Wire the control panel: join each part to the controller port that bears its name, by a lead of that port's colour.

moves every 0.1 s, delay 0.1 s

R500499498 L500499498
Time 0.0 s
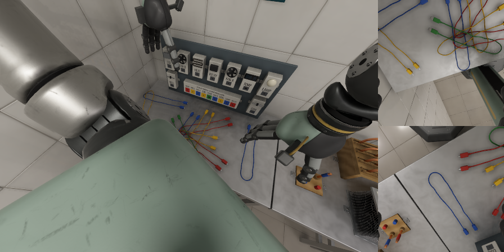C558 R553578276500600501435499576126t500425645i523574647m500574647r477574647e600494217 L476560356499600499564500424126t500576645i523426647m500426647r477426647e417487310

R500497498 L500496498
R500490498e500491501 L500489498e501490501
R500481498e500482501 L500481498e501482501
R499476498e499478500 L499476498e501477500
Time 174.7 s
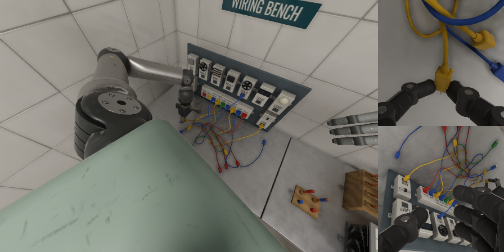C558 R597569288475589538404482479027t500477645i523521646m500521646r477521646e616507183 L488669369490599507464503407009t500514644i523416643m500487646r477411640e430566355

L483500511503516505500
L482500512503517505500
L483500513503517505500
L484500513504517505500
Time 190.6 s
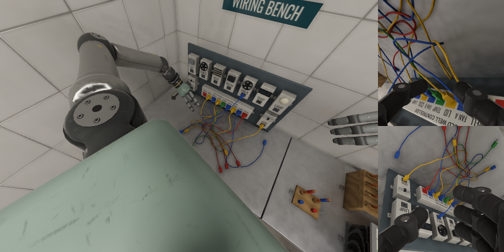C558 R597569288475589538404482479027t500477645i523521646m500521646r477521646e616506183 L508652388565572475500533594026t500523644i523398629m500479646r477400632e423555352

L494495481521527504500
L495496481520528503500
L495497481519529503500
L496498480518529504500
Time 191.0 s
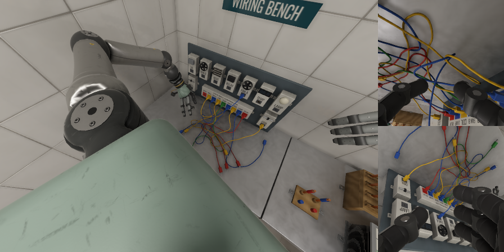C558 R597569288475589538404482479027t500477645i523521646m500521646r477521646e616506183 L505651380549584476543501590026t500523644i523398629m500479646r477397629e420553351

L497498480516530504500
L497498480514530505500
L497499480513532505500
L497500480511532504500
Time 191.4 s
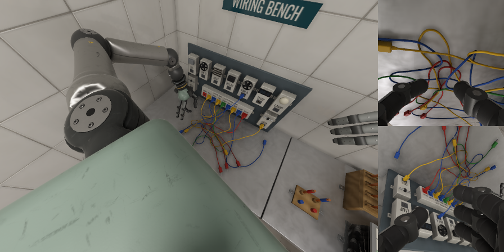C558 R597569288475589538404482479027t500477645i523521646m500521646r477521646e616506183 L503650372532592477580487559026t500523644i523398629m500479646r477397629e422552352

L497503481508532504500
L497506483506533504500
L497509484504534504500
L497511486503533504500
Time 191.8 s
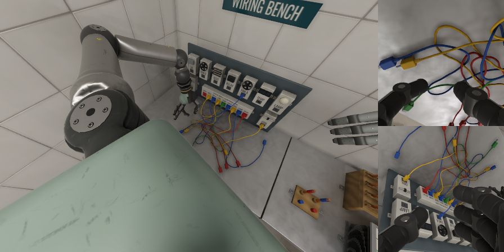C558 R597569288475589538404482479027t500477645i523521646m500521646r477521646e616506183 L501653365514596474599489512026t500523644i523398629m500479646r477397629e430551356

L497513486502534504500
L497513486501533505500
L497513486502533505500
L497513487502533505500e536497509
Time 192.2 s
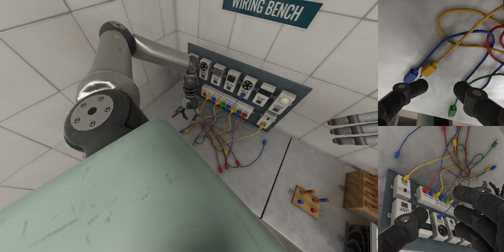C558 R597569288475589538404482479027t500477645i523521646m500521646r477521646e616506183 L499659359494596474592495462026t500523644i523398629m500479646r477397629e443550361

L497513487502531505500
L497511488503528504500
L497509489503522502500
L498505493502516501500
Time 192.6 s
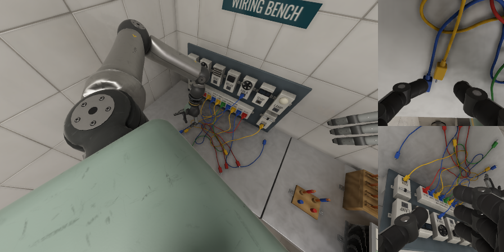C558 R597569288475589538404482479027t500477645i523521646m500521646r477521646e616506183 L497665355479596483569502427026t500523644i523398629m500479646r477397629e454550363

L498502495501509501500
hold
L500500499
hold
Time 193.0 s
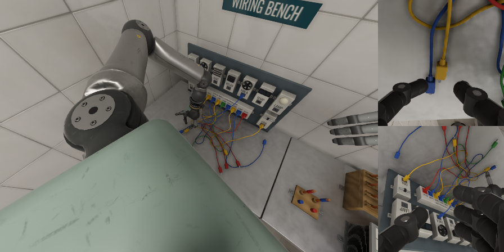C558 R597569288475589538404482479027t500477645i523521646m500521646r477521646e616506183 L497666354477596486562503422026t500523644i523398629m500479646r477397629e456550363

hold
L499500497499500501500
L498503495497501504500
L498506493495501507500
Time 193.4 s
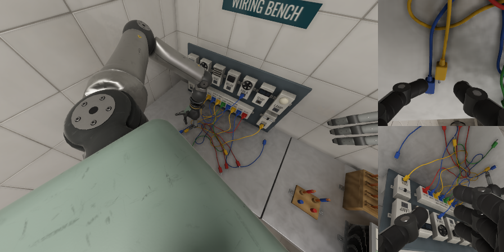C558 R597569288475589538404482479027t500477645i523521646m500521646r477521646e616506183 L497666354475595484562503422026t500523644i523398629m500479646r477397629e459551363

L497509492493501510500
L497510491492501511500
L498511491493501510500
L498511494496501506500
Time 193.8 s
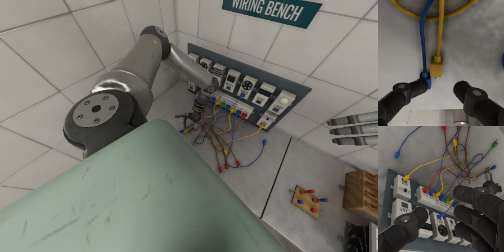C558 R597569288475589538404482479027t500477645i523521646m500521646r477521646e616506183 L496671350461588474560504420026t500523644i523398629m500479646r477397629e471555363

L498511497
L498507499500500500500
L499503499500500500500
L501500497
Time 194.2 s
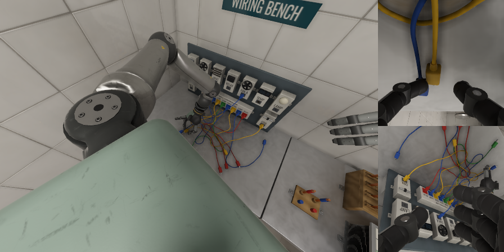C558 R597569288475589538404482479027t500477645i523521646m500521646r477521646e616506183 L495674350459587473560503420026t500523644i523398629m500479646r477397629e474558363

L502499493
L503499491
L503499490
L502499490
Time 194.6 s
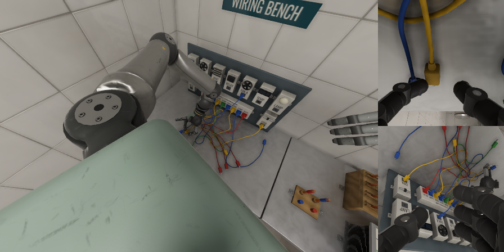C558 R597569288475589538404482479027t500477645i523521646m500521646r477521646e616506183 L496674347459587473560504420026t500523644i523398629m500479646r477397629e475558362

L502499490
L502499491
L502499490
L502499490
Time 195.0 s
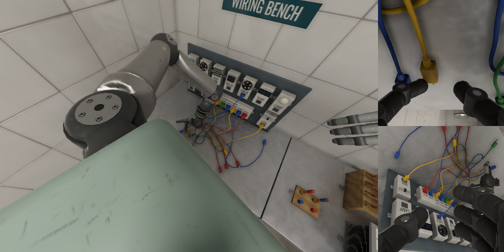C558 R597569288475589538404482479027t500477645i523521646m500521646r477521646e616506183 L498674343459587473560504420027t500523644i523398629m500478646r477397629e476559362

L503499491
L502496493
L500490496e501492500
L500485502
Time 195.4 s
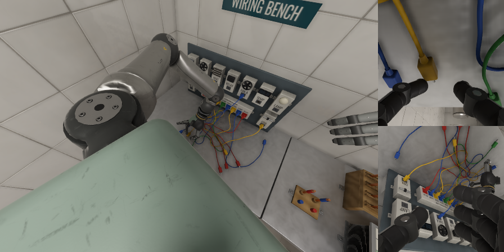C558 R597569288475589538404482479027t500477645i523521646m500521646r477521646e616506183 L498673340459587473560504420026t500523644i523398629m500478646r477397629e476559362

L502483509
L503485512
L504488512
L502493508
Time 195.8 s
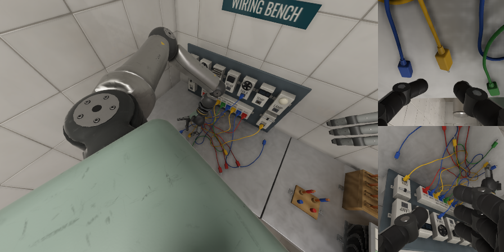C558 R597570288475589538404482479027t500477645i523521646m500521646r477521646e616507183 L500667345459587473560504420026t500523644i523398629m500478646r477397629e475554363

hold
hold
hold
hold
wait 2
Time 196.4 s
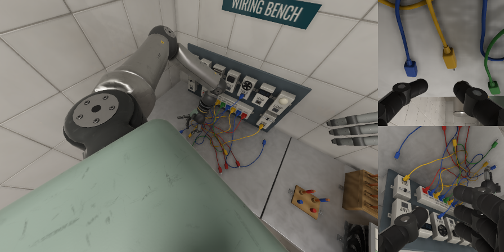C558 R597570288475589538404482479027t500477645i523521646m500521646r477521646e616507183 L500666346459587473560504420026t500523644i523398629m500478646r477397629e476554363

L499499499
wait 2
L499500499500499500500
L499501499500497499500
L500502499501494499500
L500504499502491498500
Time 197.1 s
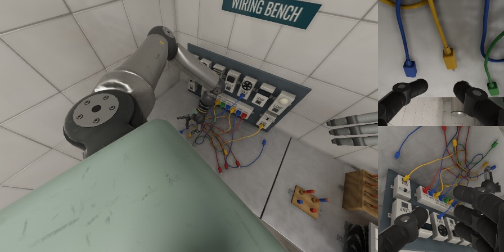C558 R597570288475589538404482479027t500477645i523521646m500521646r477521646e616507183 L500667346460587471564504423026t500523644i523398629m500478646r477397629e474554363

L500506498502488497500
L499508498503485497500
L499509498503484497500
L500509499503487497500
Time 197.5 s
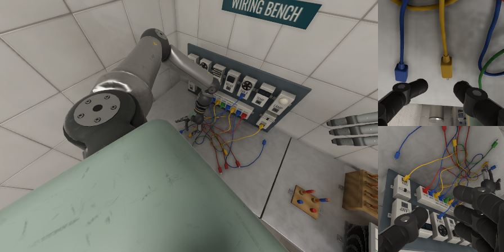C558 R597570288475589538404482479027t500477645i523521646m500521646r477521646e616507183 L500670345469590468577504436026t500523644i523398629m500478646r477397629e468556363

L500511499503490498500
L500513498
L500513499t500499500m500501500
L500509499500500500500t500496500m500505500
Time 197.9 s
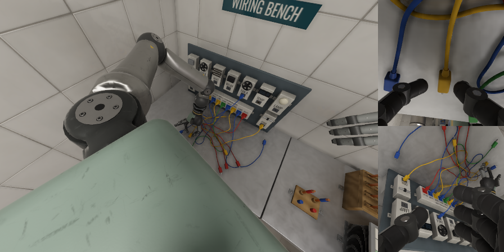C558 R597570288475589538404482479027t500477645i523521646m500521646r477521646e616507183 L501676345475591467584503445026t500523644i523398629m500478646r477397629e464559363

L500503499
Lm500505500
L499501499t500496500m500505500
Lm500505500
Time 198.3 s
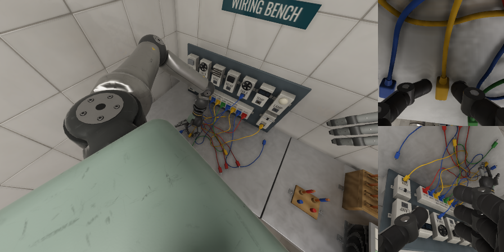C558 R597570288475589538404482479027t500477645i523521646m500521646r477521646e616507183 L501677345475591467584503445018t500520644i523398629m500484646r477397629e465560363

L498500500t500496500m500505500
L498499500m500505500
Lt500496500m500505500
L499497499t500495498i500500501m500509496r500501501
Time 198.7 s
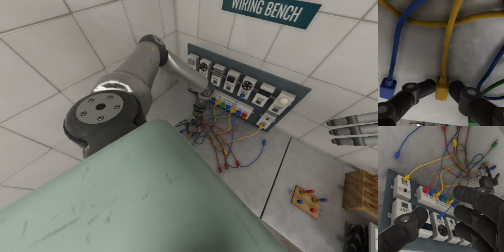C558 R597570288475589538404482479027t500477645i523521646m500521646r477521646e616507183 L501677345475591467584503445011t500517645i523398629m500488647r477397629e465560363

L499494499t500482492i500503503m500528484r500505504
L499489499t500471484i500506505m500542469r500506505
L499485498t500476487i500506505m500535477r500506505
L500483498t500482492i500506505m500527485r500506505
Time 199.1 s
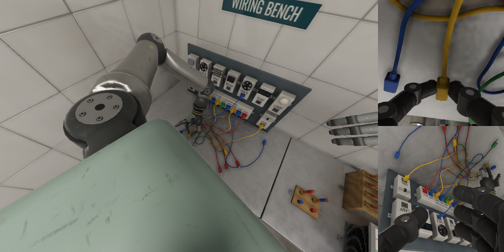C558 R597570288475589538404482479027t500477645i523521646m500521646r477521646e616507183 L500673345475591467584503445007t500515644i523402633m500490646r477402633e463558363

L500483499t500485494i500506505m500523488r500506505
L500489499i500507505r500507505
Li500507505r500507504
Li500507504r500506504
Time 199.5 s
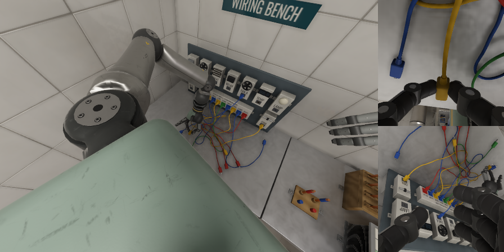C558 R597570288475589538404482479027t500477645i523521646m500521646r477521646e616507183 L501669345475591467584503445008t500515644i523408638m500490646r477408638e462556363

Li500507504r500507504
L499497499500499500500i500506504r500507504
L499489502500497500500i500506503r500505503
L499480505500493500500r500504502
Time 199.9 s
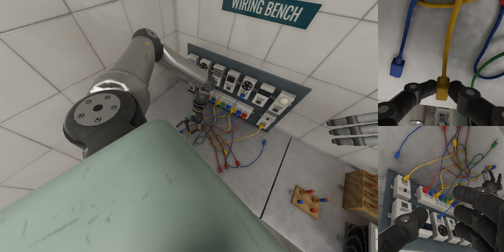C558 R597570288475589538404482479027t500477645i523521646m500521646r477521646e616507183 L500667346476591467585504447008t500515644i523416643m500490646r477417643e460555363

L497472511500485500500i500502501r500503501
L495468517500478501500i500502501r500502501
L495473523500472501500i500503501r500502501
L495481526500468501500i500502501r500503501
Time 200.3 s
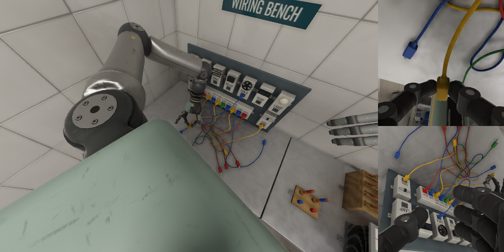C558 R597570288475589538404482479027t500477645i523521646m500521646r477521646e616507183 L499655353486591461597504476008t500515644i523420644m500490646r477420644e449551362

L494490527500466501500i500502501r500502501
L494496527500466501500t500483492i500501500m500526486
L494499527499465501500m500525486r500501500
L494499527499465501500t500481491m500528484
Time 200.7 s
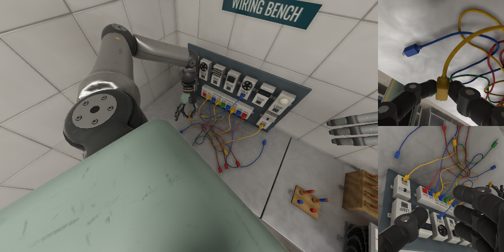C558 R597570288475589538404482479027t500477645i523521646m500521646r477521646e616507183 L498653365506591458596506527008t500515644i523422645m500490646r477422645e438552359

L494498526500466501500t500478489m500533480
L494499525500467501500t500475486m500537475
L495499525499467501500t500472484m500541471r500499500
L495498525499466501500t500475486i500501501m500537475
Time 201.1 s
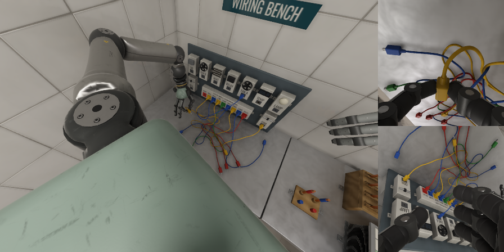C558 R597570288475589538404482479027t500477645i523521646m500521646r477521646e616507183 L496653376522591464574508566007t500515644i523422645m500490646r477423645e431554356

L495498526500465500500t500472485m500541471
L494499525500466500500t500470482m500544466
L494499524499466500500t500468481m500546463
L495498525499465500500
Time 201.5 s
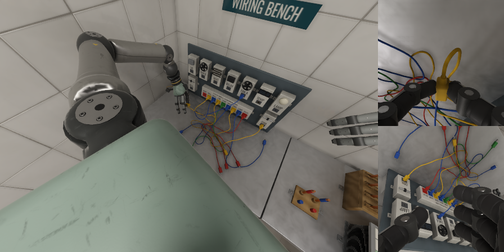C558 R597570288475589538404482479027t500477645i523521646m500521646r477521646e616507183 L494653389538591481525510596006t500514643i523423646m500490646r477422645e421554352

L496498524499466500500i500500499
L496498525499466499500
L496499524499466499500
L495499524499466499500
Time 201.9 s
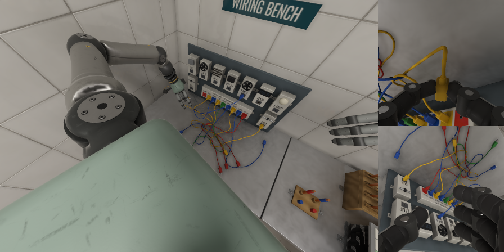C558 R597570288475589538404482479027t500477645i523521646m500521646r477521646e616507183 L492653400543590498481512597006t500514643i523424645m500490646r477422645e418554349

L496500524499466499500
L497503524499467499500
L500507524500470499500
L502511524500474499500
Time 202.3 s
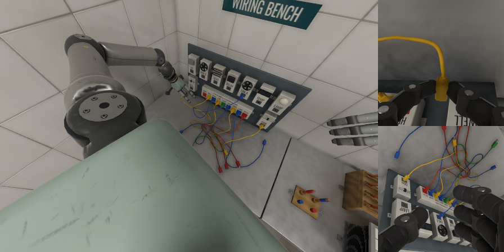C558 R597570288475589538404482479027t500477645i523521646m500521646r477521646e617507183 L491655413539590520432514572006t500514643i523423645m500490646r477422645e418555349

L506511520500485500500
L509508516500494500500e520503512
L506504508500498500500t500471482i500500501m500544466r500501500e515500509
L502499502t500476487i500503502m500538474r500503501
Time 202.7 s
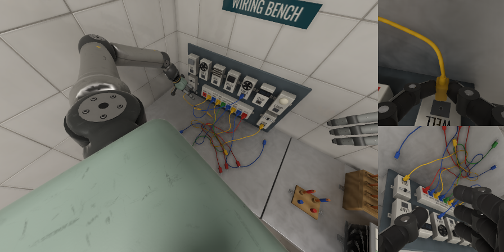C558 R597569288475589538404482479027t500477645i523521646m500521646r477521646e616507183 L494659420536590524422514561006t500514643i523423645m500490646r477422645e424556353

L499498498t500481491i500505502m500531482r500505502
Lt500486495i500504502m500524488
Lt500486494i500501500r500501500
Li500498499r500498499
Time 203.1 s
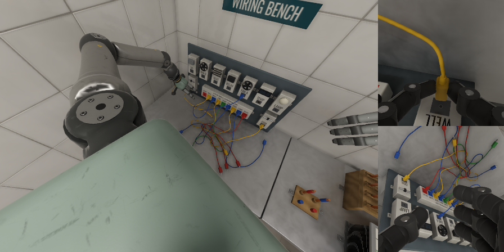C558 R597569288475589538404482479027t500477645i523521646m500521646r477521646e616507183 L494659420536590525422514561008t500515644i523426647m500490646r477427647e424556353

L501499500
L501499502i500497499r500497499
L502499503
L503499503499500500500
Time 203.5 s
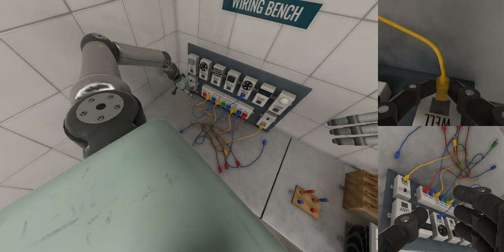C558 R597569288475589538404482479027t500477645i523521646m500521646r477521646e616507183 L494659422536590525422514561008t500515644i523424646m500490646r477423646e425556354

L503499503499501500500
L503500503499501500500
L503500503
L503498503
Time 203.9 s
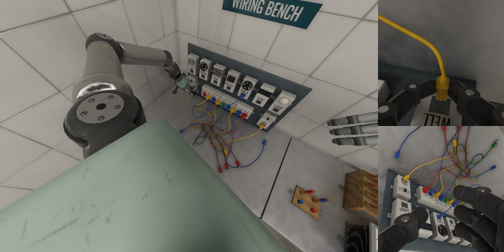C558 R597569288475589538404482479027t500477645i523521646m500521646r477521646e616507183 L495660423536591523423515562008t500515644i523423645m500490646r477423646e428556355

L503498503
L503498503
L504498503
L504498503
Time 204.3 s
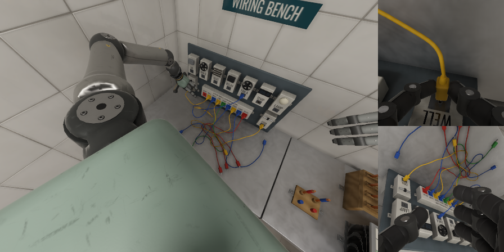C558 R597569288475589538404482479027t500477645i523521646m500521646r477521646e616507183 L497660425536590523423515562008t500515644i523423645m500490646r477423646e430556356

L503499503
L503499503
L504499504t500482491i500499500m500529483
L505499505t500478489m500534479r500499500
